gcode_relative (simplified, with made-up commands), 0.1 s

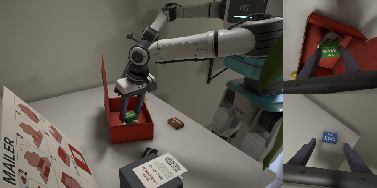R 573 -290 887, 39 -34 -85, -66 -75 0, 81. L 633 104 872, 13 -27 -95, 90 44 0, 54. Base. Camera 725 725 1256, -19 -88 -43, -97 22 -2

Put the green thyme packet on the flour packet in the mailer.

T2 G91 G1 X-0.2 Y0.1 Z-7.3 A0.0 B0.0 C0.0 S52.5
